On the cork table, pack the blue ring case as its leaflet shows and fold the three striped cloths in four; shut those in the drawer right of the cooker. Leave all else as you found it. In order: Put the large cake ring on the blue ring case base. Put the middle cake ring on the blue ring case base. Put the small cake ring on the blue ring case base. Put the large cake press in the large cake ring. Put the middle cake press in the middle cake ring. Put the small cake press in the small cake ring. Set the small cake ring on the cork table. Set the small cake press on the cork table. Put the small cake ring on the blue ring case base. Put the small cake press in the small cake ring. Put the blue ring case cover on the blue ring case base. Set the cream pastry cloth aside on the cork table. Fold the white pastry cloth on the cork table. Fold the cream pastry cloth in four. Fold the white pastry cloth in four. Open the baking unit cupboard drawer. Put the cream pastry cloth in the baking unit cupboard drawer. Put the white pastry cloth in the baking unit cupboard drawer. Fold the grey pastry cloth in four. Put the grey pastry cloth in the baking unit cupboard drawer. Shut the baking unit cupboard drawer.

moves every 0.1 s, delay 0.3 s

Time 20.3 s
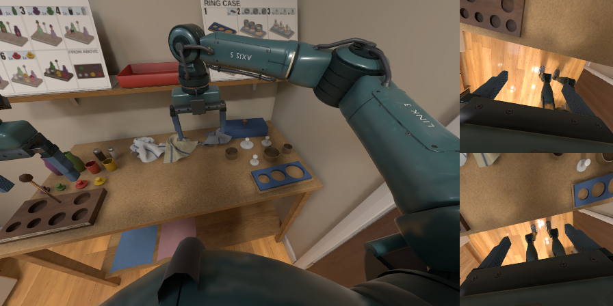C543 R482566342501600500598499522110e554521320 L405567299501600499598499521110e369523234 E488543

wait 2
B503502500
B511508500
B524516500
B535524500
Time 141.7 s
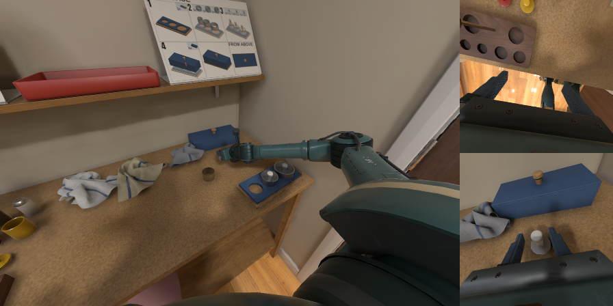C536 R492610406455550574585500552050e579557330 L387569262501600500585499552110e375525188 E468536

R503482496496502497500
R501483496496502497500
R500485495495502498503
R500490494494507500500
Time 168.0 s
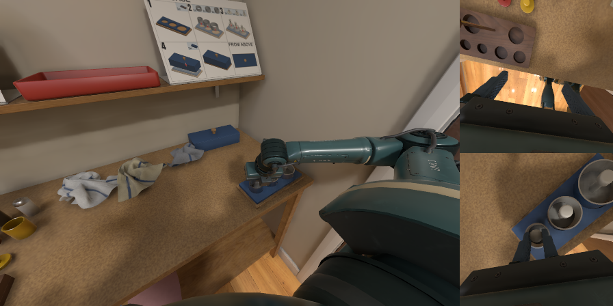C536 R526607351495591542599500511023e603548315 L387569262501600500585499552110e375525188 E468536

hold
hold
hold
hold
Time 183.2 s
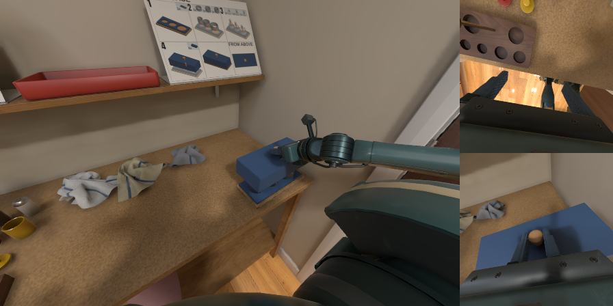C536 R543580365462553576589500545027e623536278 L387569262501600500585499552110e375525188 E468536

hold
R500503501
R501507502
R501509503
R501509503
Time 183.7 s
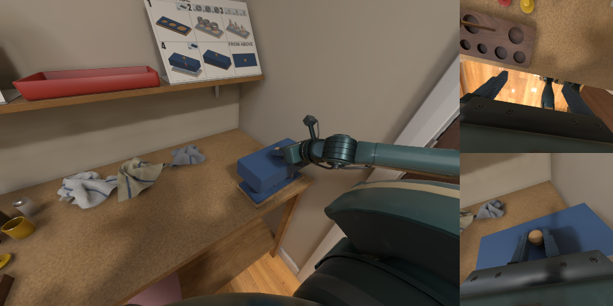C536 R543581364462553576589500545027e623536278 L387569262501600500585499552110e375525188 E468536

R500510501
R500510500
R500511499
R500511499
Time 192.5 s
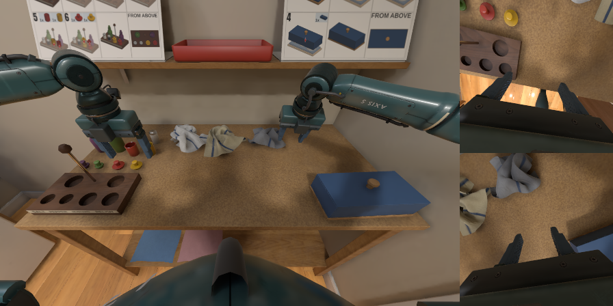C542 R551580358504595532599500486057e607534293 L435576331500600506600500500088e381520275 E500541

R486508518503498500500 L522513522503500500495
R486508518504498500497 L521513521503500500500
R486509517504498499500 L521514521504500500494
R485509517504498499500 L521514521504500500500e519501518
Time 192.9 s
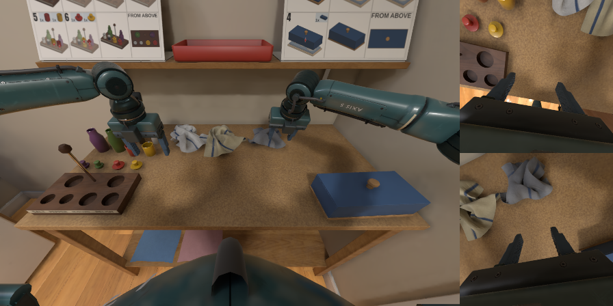C542 R545584366503593536599501489057e601536297 L444581340500599510600500500077e388521284 E500541

R485508518504498500500 L522514522504500500495e520501518
R485508518503498500500 L522513522504500500500e520503517
R486508517503499500500 L521513521503501500494e521505517
R485509517504498500500 L521514521503500500500e522505516
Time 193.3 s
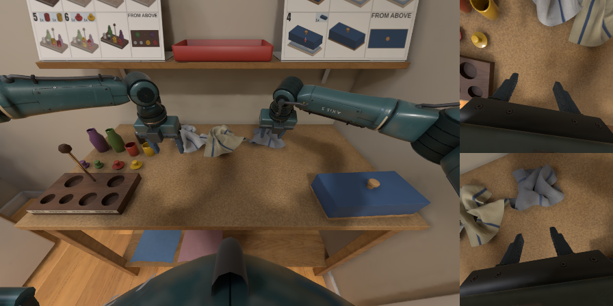C542 R539587373503591541600500492054e596537301 L452587348500599515600500500067e394521290 E500541

R485508518504498500497 L521514521504500499495
R485508518503498500500 L521514521504500499500
R485508517504498500500 L521513521503500500495
R486509517504498499500 L520512519503500500500
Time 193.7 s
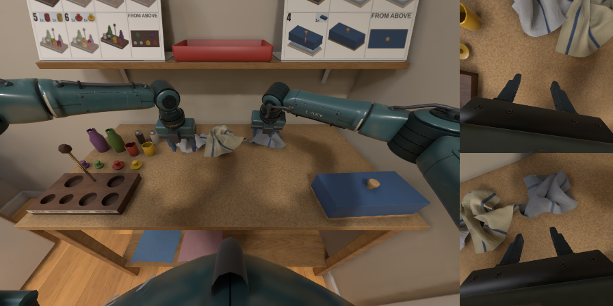C542 R533591380502589546600500495054e589539304 L461593357500598520600500500056e404523298 E500541

R486508517504498499500 L517510516503500500500
R486507516503498500500 L511507512503500500500
R489506513503498500500 L506505507
R492504510 L503502503
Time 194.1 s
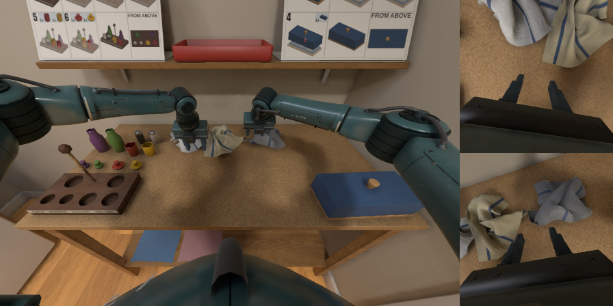C542 R526595388502586551600500498051e579542308 L470598366500597525600500500050e415528304 E500541

R495503506
hold
R500500501
hold
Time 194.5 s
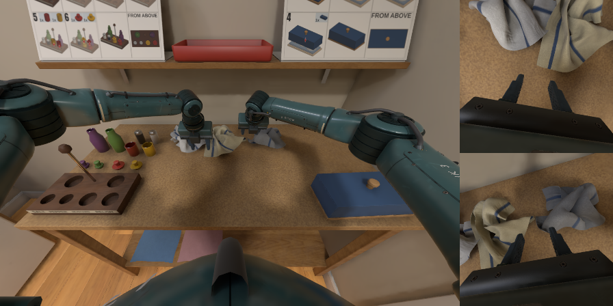C542 R522597393501585553600500500051e574544309 L472600368500597526600500500050e418529305 E500541

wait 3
L501507505498500500500
L502513511497500500497
L503517513497500500500
L502516513497500500500
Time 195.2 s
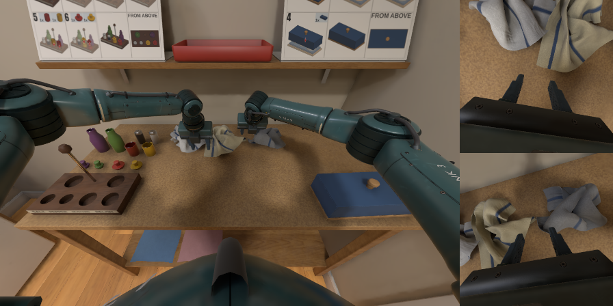C542 R522597393501585553600500500051e573544309 L472600368500597526600500499050e417529305 E500541

L502516512497500500500
L503516512497500500500
L503515511497500500500
L502514510498500500500
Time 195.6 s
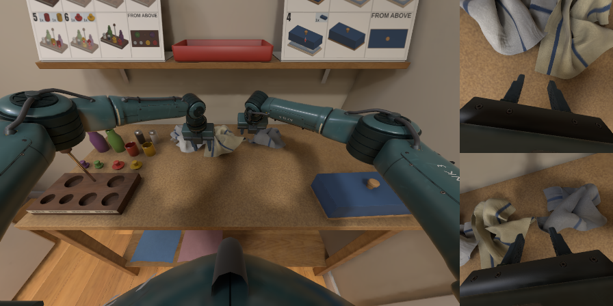C542 R522597393501585553600500499051e573544309 L473607374500598521600500499047e425536309 E500541

L501511508
L501509506
L500507504500500500500
L500506503
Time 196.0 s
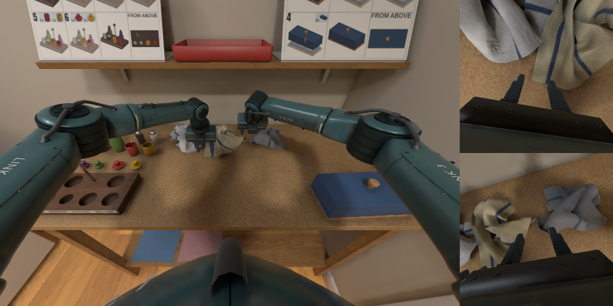C542 R522597393501585553600500499051e573544309 L474612378500598518600500499047e431540310 E500541

L500505502
L500505501
L500504501
L500504500
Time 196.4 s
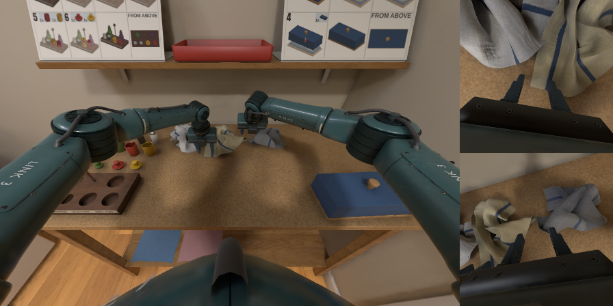C542 R522597393501585553600500499051e573544309 L474615380500598517600500499047e433543310 E500541

L501503500
L500503500
hold
hold
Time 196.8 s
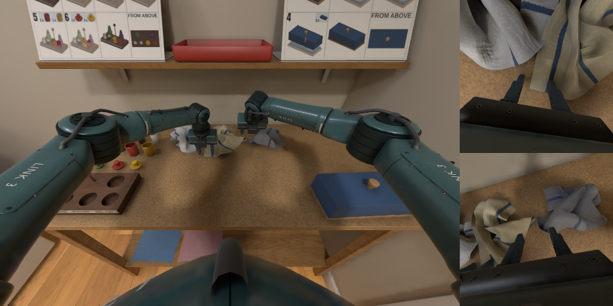C542 R522597393501585553600500499051e573544309 L474617381500598518600500499047e434545310 E500541

L500503500
hold
hold
L500503500500500500493
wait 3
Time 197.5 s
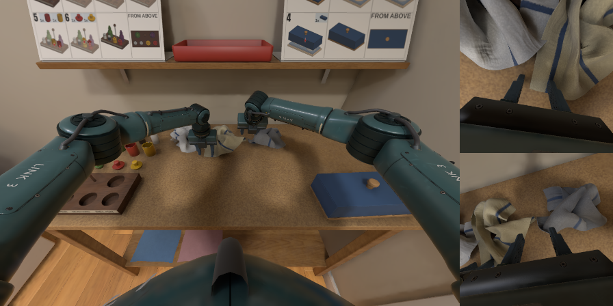C542 R522597393501585553600500499051e573544309 L474617381500598518600500499047e434545310 E500541

L498502500499500501494
hold
hold
hold
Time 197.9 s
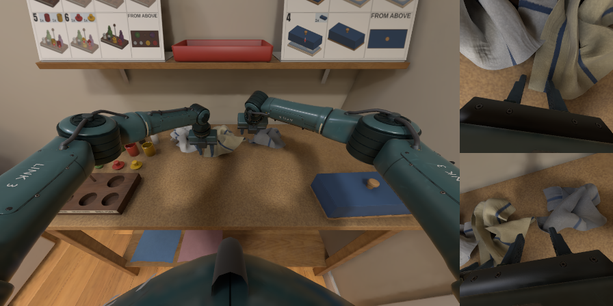C542 R522597393501585553600500499051e573544309 L475617381501598518600499499040e434545310 E500541

L498503500500500501494
hold
hold
hold
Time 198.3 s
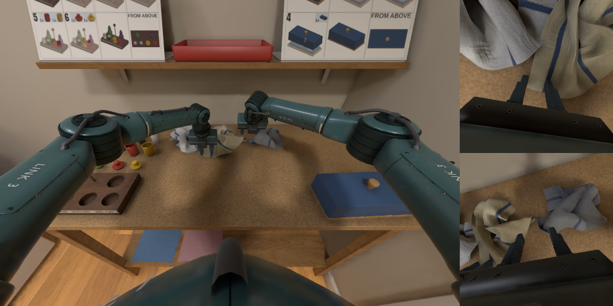C542 R522597393501585553600500499051e573544309 L475617381501599517600500499035e435545310 E500541

L497503500500499500493
hold
L497503500500500501500
hold
L498502500500500501494
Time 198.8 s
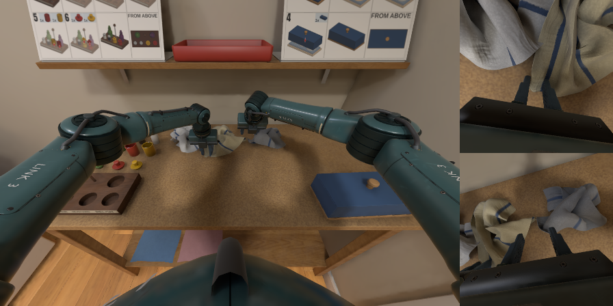C542 R522597393501585553600500499051e573544309 L475617381501598518600499499022e434545310 E500541

hold
hold
hold
L497503500500500501494
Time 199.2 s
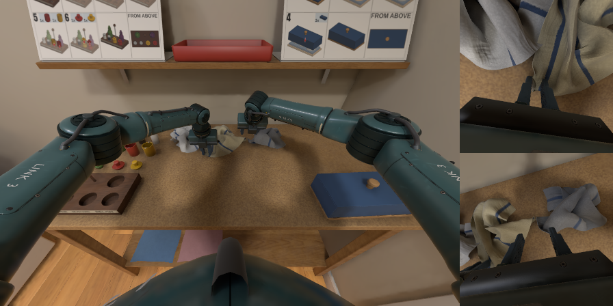C542 R522597393501585553600500499051e573544309 L475617381501598518600499499017e434545310 E500541

hold
hold
hold
L498503500499500501496
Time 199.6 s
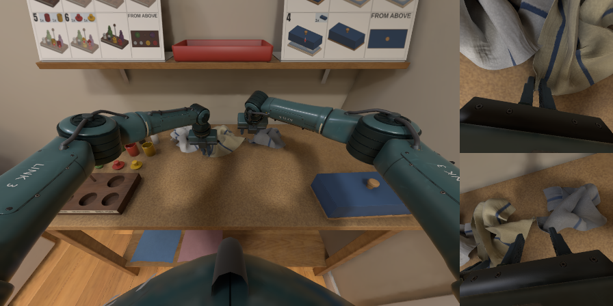C542 R522597393501585553600500499051e573544309 L475617381501598518600500499011e434545310 E500541

hold
hold
hold
hold
hold
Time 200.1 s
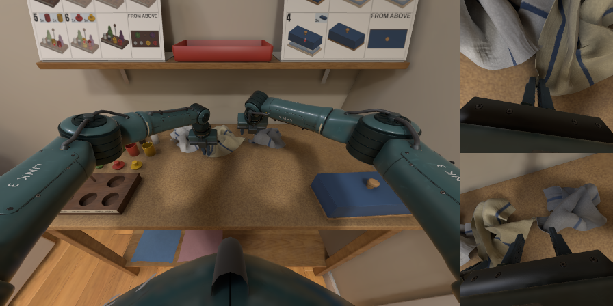C542 R522597393501585553600500499051e573544309 L475617381500599517600500499007e435545310 E500541

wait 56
L498496499e497492499
L498490497
L499485497501500500495
L500484496
L499485494
L498488491
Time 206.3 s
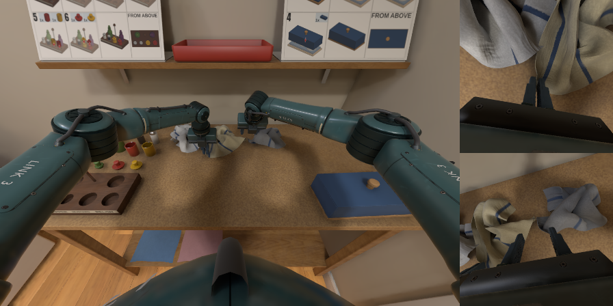C542 R522597393501585553600500499051e573544309 L474614380500598517600500499003e433541310 E500541

L497491488
L495494484
L493496480
L493497477
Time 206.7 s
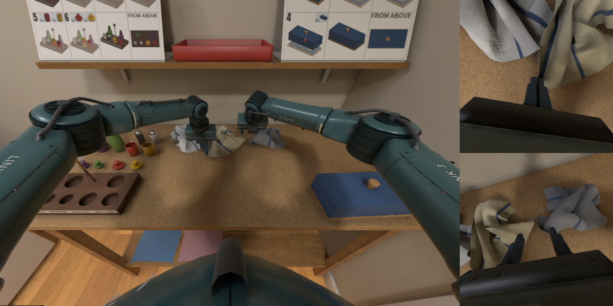C542 R522597393501585553600500499051e573544309 L474609377500598518600500499002e429538309 E500541

L493498476e480490493
L493499477e482491493
L493499477e482492492
L493499477
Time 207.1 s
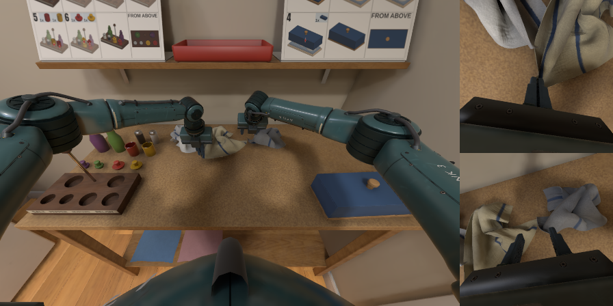C542 R522597393501585553600500500051e573544309 L471607368500598518600500499002e420535307 E500541

L492498477
L492499477
L492499476500500500500
L493499476
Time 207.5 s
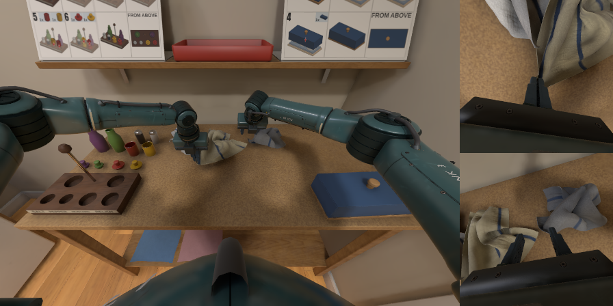C542 R522597393501585553600500500051e573544309 L468607358500598517600500499002e412531304 E500541

L493498477
L492499477e487494491
L492499477
L493499477
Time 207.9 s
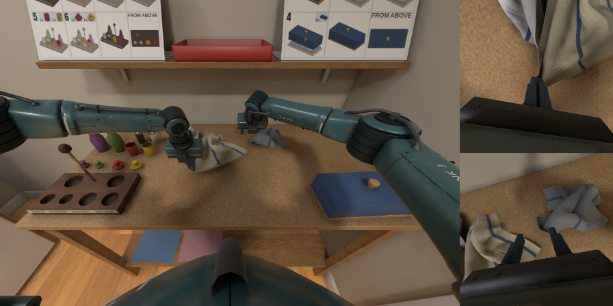C542 R522597393501585553600500500051e573544309 L465606347500598518600500499002e405529300 E500541

L493499477
L492499476
L492499476
L493499477
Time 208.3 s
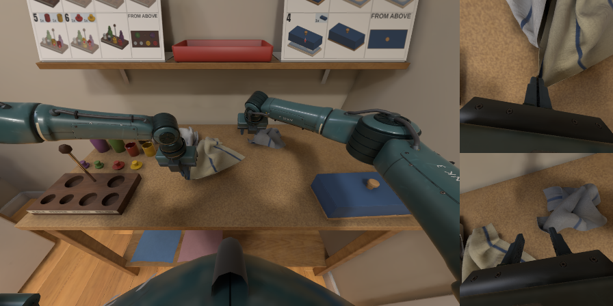C542 R522597393501585553600500499051e573544309 L461606336500599517600500499002e397528294 E500541

L494499480
L494499483500500501500e492496492
L496499487e494496494
L497499492e496498496
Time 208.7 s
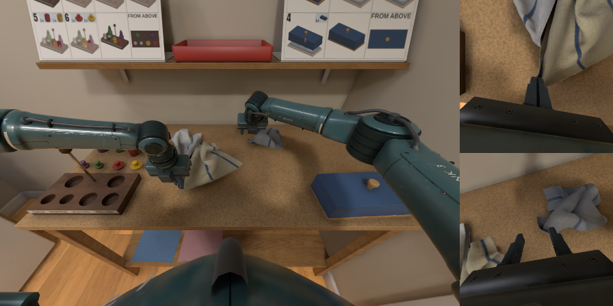C542 R522597393501585553600500500051e573544309 L458605326501599517600500499002e392528290 E500541

hold
L500500499
hold
hold
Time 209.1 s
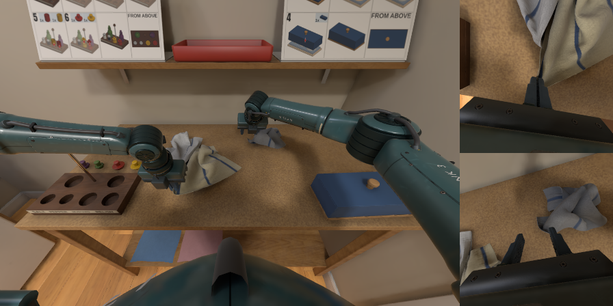C542 R522597393501585553600500499051e573544309 L457605323500599517600500499002e390527288 E500541

hold
R497502491497494499500
R493505482494489498497
R492506477493486497500
R492506477492486497500
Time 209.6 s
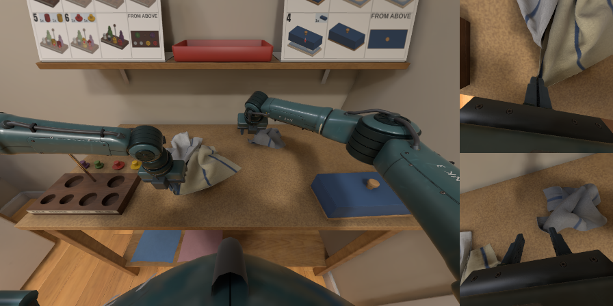C542 R522597393500585553600499500051e574544309 L457605323500599517600500499002e390527288 E500541

R492505478492486497500
R493505478492486497500
R493505478492486497500
R493506478492486497500
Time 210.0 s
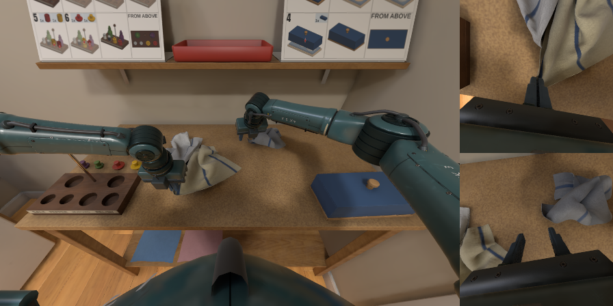C542 R519600384495590544598497518048e577544308 L457605323500599517600500499002e390527288 E500541

R492506478492486497500
R493506477492487497500
R493505477492487497500
R493505478492486497497
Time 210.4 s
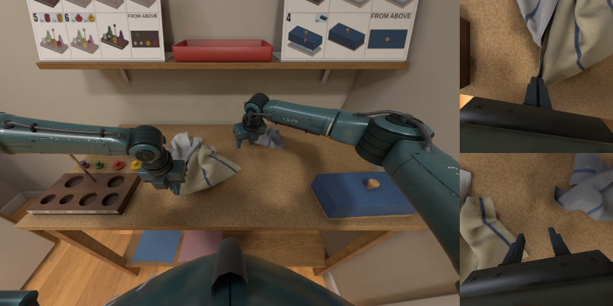C542 R516602374491595530591496541048e578544308 L457605323500599517600500499002e390527288 E500541

R493506480492486497500
R494507483493487497500
R496508489495492499500
R497509494
